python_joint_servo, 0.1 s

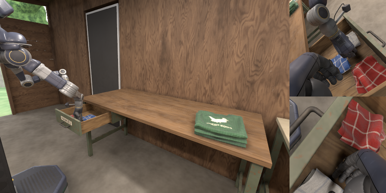R joints 14 47 -96 54 64 -53 -44, 434 -47 676, 1 -42 -91, -1 91 -42, 24, tips 15 27 124, 21 66 125, 4 67 125, -12 67 122, -28 69 109. L joints 51 46 -64 77 77 -90 -76, 471 204 882, 0 0 -100, -1 100 0, 30, tips 15 -24 124, 21 -70 125, 4 -70 125, -13 -70 121, -27 -72 109. Torso joints 625. Base. Camera -85 -1232 1243, 75 60 -26, 63 -78 2
right.servo_j([0.252, 0.814, -1.671, 0.946, 1.111, -0.933, -0.774])
right.gripper.move(0.024)
right.move_thumb(0.015, 0.027, 0.124)
right.move_index(0.021, 0.066, 0.125)
right.move_middle(0.004, 0.067, 0.125)
right.move_ring(-0.012, 0.067, 0.122)
right.move_little(-0.028, 0.069, 0.109)
left.servo_j([0.898, 0.799, -1.115, 1.347, 1.336, -1.575, -1.321])
left.gripper.move(0.030)
left.move_thumb(0.015, -0.024, 0.124)
left.move_index(0.021, -0.070, 0.125)
left.move_middle(0.004, -0.070, 0.125)
left.move_ring(-0.013, -0.070, 0.121)
left.move_little(-0.027, -0.072, 0.109)
torso.move(0.625)
base.move(0.000, 0.000, 0.000)

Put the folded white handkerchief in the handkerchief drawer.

right.servo_j([0.247, 0.815, -1.670, 0.952, 1.108, -0.937, -0.764])
right.gripper.move(0.032)
right.move_thumb(0.015, 0.023, 0.124)
right.move_index(0.021, 0.070, 0.126)
right.move_middle(0.004, 0.070, 0.126)
right.move_ring(-0.012, 0.071, 0.122)
right.move_little(-0.028, 0.072, 0.109)
left.move_thumb(0.015, -0.025, 0.124)
left.move_index(0.021, -0.069, 0.125)
left.move_middle(0.004, -0.069, 0.125)
left.move_little(-0.027, -0.071, 0.109)
